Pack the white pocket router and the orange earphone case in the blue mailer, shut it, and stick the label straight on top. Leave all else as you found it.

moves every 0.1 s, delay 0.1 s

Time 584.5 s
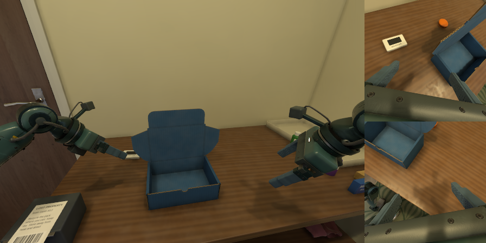C524 R563571329466585541559485579110e631555258 L444574353545575548579492439110e383568271 E495524

hold
hold
hold
hold
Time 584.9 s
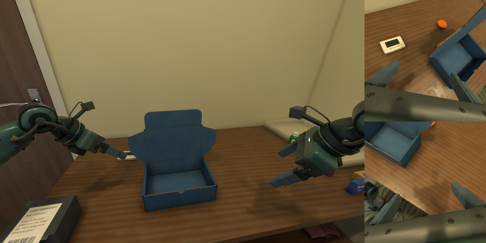C524 R563571329466584541559485579110e631555258 L444574353545575548579492439110e382568271 E495524

L488508507499495501500
L476516515498489502500
L468521522498485502500
L468522527497483503500
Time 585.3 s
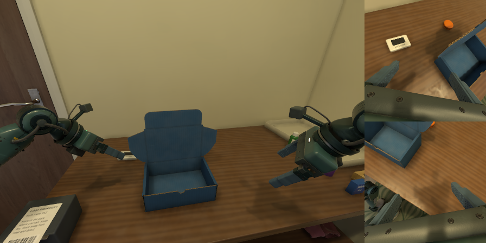C524 R563571329466584541559485579110e631555258 L436579358537577552586493450110e382569270 E495524

L473522535497482503500
L482520541497482503500
L494518544497482504500
L506515544498482504500
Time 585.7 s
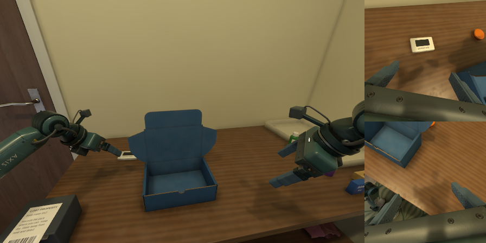C524 R563571329466585541559485579110e631555258 L427587372521581555596494472110e389569279 E495524

L515515543498482504500
L518514540498482503500
L518512532498486503500
L514509523499490502500
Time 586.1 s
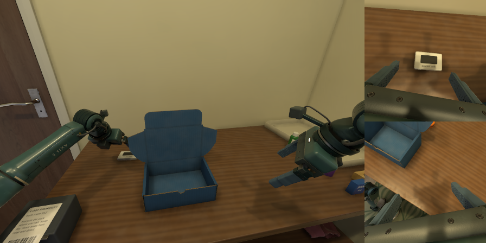C524 R563571329466585541559485579110e631555258 L433594389503584555600499497110e406566292 E495524

L508504513
hold
hold
L501500500500500500500
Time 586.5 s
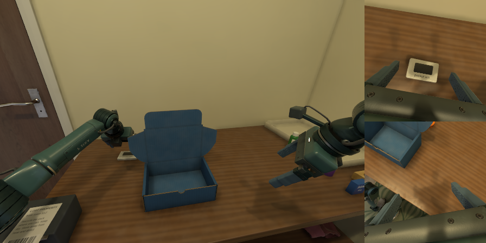C524 R563571329466584541559485579110e631555258 L436595394498584555600500503110e411565295 E495524

hold
hold
L500513503500499500500
L500526506
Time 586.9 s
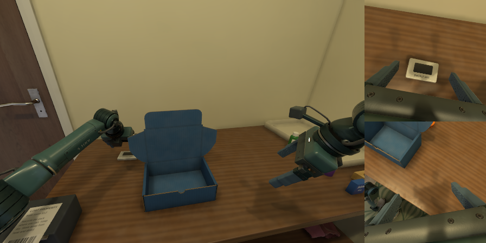C524 R563571329466584541559485579110e631555258 L436596394498584555600500503110e412566295 E495524

L500530507
L500524506
L500521505
L500517505
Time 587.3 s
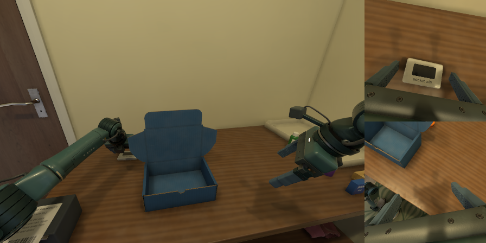C524 R563571329466584541559485579110e631555258 L436607397498584554600500504110e415569296 E495524

L500509503
L500503501
hold
hold
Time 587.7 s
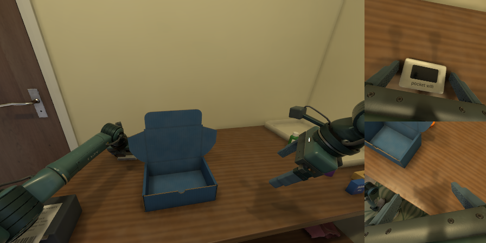C524 R563571329466584541559485579110e631555258 L436611398498584554600500504110e416570296 E495524

L500501500500500500495
hold
hold
L501500500500500499495
hold
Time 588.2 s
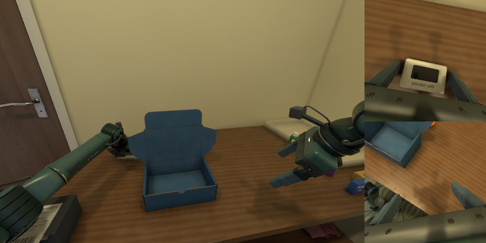C524 R563571329466584541559485579110e631555258 L435611398497584554600500504100e416570296 E495524

L501501500500500500495
hold
L501500500500500500495
hold
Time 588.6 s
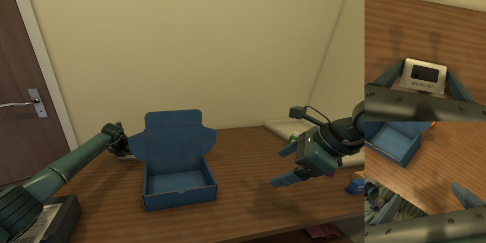C524 R563571329466584541559485579110e631555258 L436611398497584555600501504091e416570296 E495524

L500500500500500499495
hold
L500500500500500500495
hold
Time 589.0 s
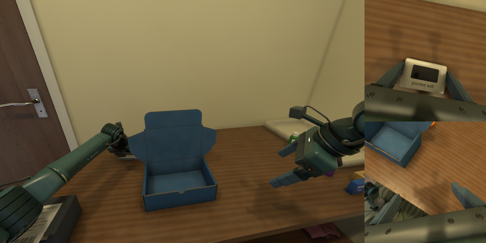C524 R563571329466584541559485579110e631555258 L436611398497584555600500504090e416570296 E495524

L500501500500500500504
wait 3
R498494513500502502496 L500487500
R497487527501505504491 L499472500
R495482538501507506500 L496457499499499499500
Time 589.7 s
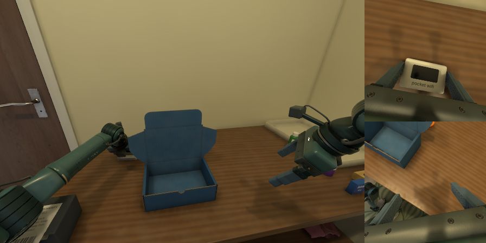C524 R563569334465583543562486577101e628560264 L436605398497584554600500504090e415568296 E495524

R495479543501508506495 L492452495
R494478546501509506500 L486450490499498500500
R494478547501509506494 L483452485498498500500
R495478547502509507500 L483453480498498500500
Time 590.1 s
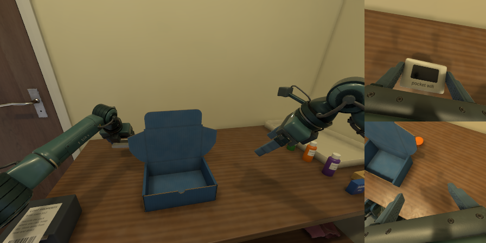C524 R560560351463580547571491570092e618563282 L431588395497585553600500507090e410559296 E495524

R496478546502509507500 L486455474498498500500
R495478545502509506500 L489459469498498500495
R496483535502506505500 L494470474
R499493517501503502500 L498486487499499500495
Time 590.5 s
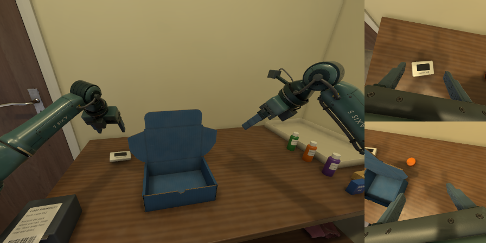C524 R558551370462576553579497561090e608560294 L426569383495586551600500509079e402553292 E495524

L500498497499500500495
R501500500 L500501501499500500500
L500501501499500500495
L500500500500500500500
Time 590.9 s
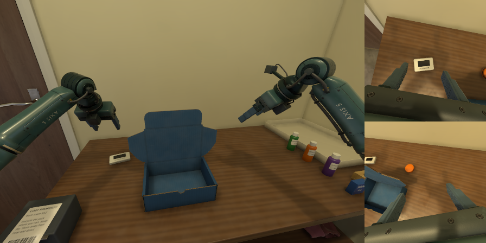C524 R558550373462575554580497560090e607559295 L426567382495586550600500510070e402553292 E495524

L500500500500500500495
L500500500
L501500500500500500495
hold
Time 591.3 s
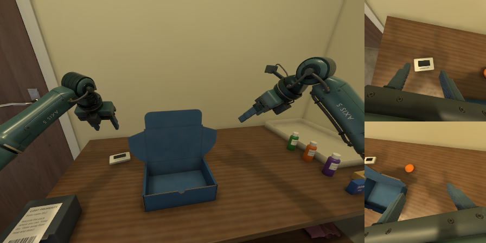C524 R558550373462575554580497560090e607559295 L426567382495586550600500510060e402553292 E495524

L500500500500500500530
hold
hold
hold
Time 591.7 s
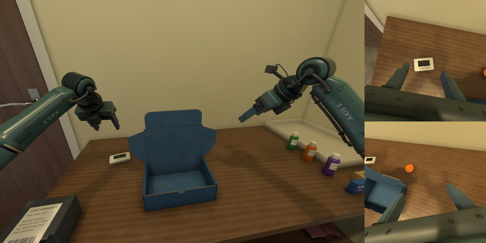C524 R558550373462575554580497560090e607559295 L426567382495586550600500510077e402553292 E495524

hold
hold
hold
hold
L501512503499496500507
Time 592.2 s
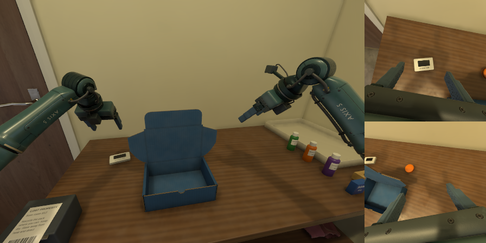C524 R558550373462575554580497560090e607559295 L426567382495586550600500510089e402553292 E495524

L502525505498492500516
L503537508497489499500
L503541509497488499513
L504542508497487499500
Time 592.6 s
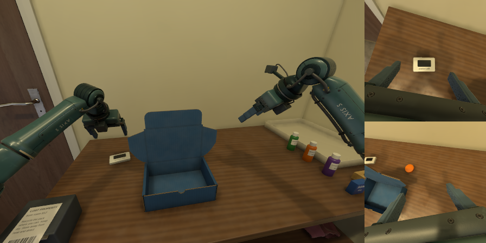C524 R558550373462575554580497560090e607559295 L427581385489588546597500524110e406557294 E495524

L504539507498487499500
L503531506498490499500
L502522505498493500500
L500512502
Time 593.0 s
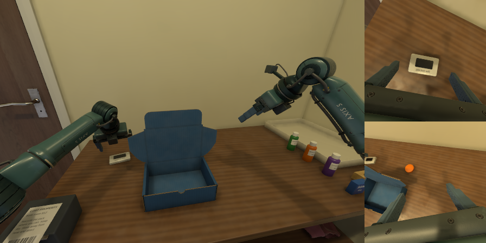C524 R558550373462575554580497560090e607559295 L428594387483590540592500539110e412561296 E495524

L501504500500499500500
hold
L500499500
L499502501
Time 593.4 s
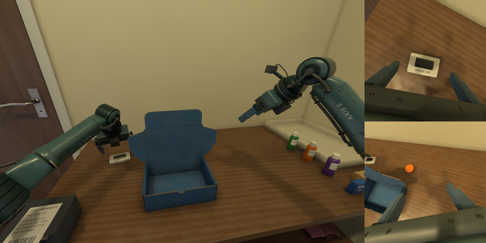C524 R558550373462575554580497560090e607559295 L428595387483590540592500540110e412562296 E495524

L498513504
L498525507
L497529508
L497525507
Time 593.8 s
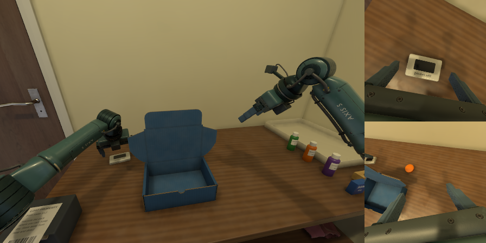C524 R558550373462575554580497560090e607559295 L427604390483590540592500539110e414564296 E495524

L498520506
L498516504
L499510502
L500503501
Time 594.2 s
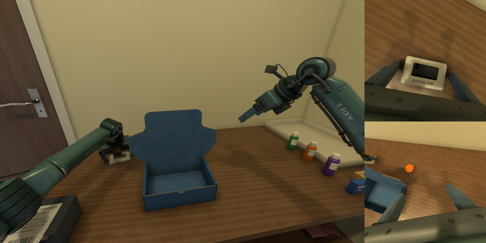C524 R558550373462575554580497560090e607559295 L426611391483590540592500539110e416566297 E495524

hold
hold
L500500500500500500495
hold
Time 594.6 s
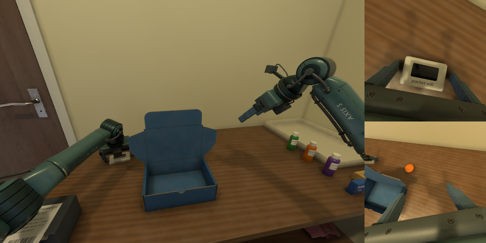C524 R558550373462575554580497560090e607559295 L427611392483590540592500539105e417566297 E495524

L500500500500500500495
hold
L500500500500500500495
hold
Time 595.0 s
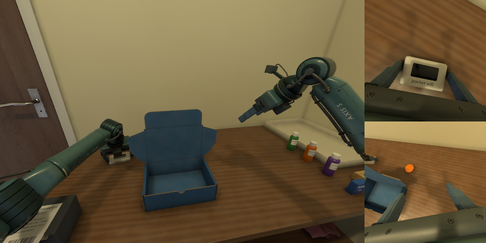C524 R558550373462575554580497560090e607559295 L427611392483590540592500539095e417566297 E495524

L500500500500500500495
hold
L500500500500500500495
hold
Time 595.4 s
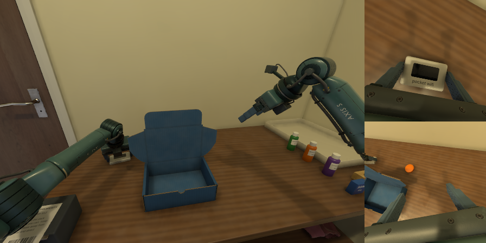C524 R558550373462575554580497560090e607559295 L427611392483590540592500539090e417566297 E495524

L500500500500500500495
L500500500500500500504
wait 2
L500487500
L499474498500501500500
L498466488501504500500
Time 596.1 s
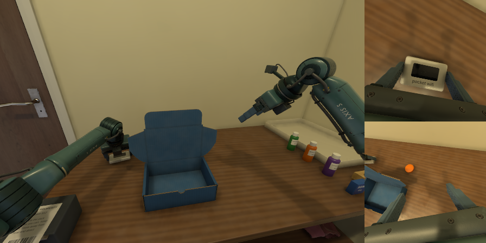C524 R558550373462575554580497560090e607559295 L426606391483590540592500539090e415564297 E495524

L497467475502508500500
L496472463502509500500
L496477455501508500500
L497482451500508500500e464509472
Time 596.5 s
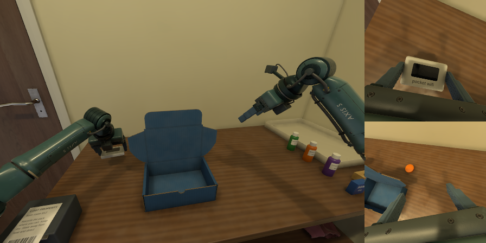C524 R558550373462575554580497560090e607560295 L425593377487588545596499528090e399565288 E495524

L499483450500508500500e467506471
L505484450501508500500
L511484452501508500500
L521485456501509500500
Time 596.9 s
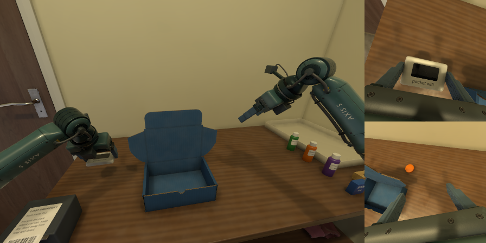C524 R558550373462575554580497560090e607560295 L427586357493588548599499517090e387567277 E495524

L530484461501510500500
L539484470501510501500
L545484478501509500500
L549486485501509500500
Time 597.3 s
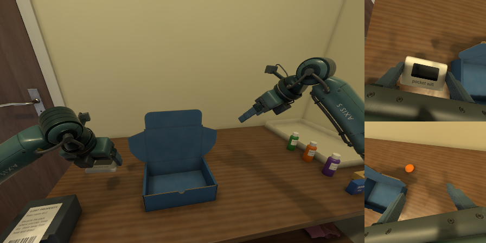C524 R558550373462575554580497560090e607560295 L442579343499586550600500503090e387566278 E495524

L547487489501509500500e521490523
L539489492501507500500e515485518
L528492495501505500500e512488513
L515496498
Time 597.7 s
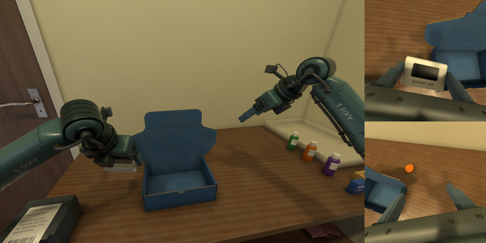C524 R558550373462575554580497560090e607559295 L459575340504586552600500493090e394561286 E495524

hold
L500500500
hold
hold
B500497503
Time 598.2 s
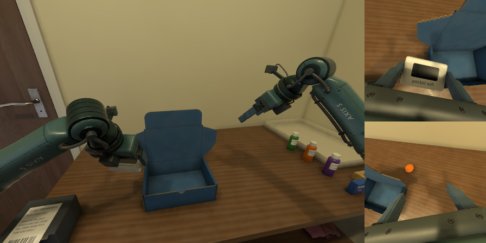C524 R558550373462575554580497560090e607559295 L460574340504586551600500492090e395561286 E495524

B501491508
B502484514
B502478520
B503473525
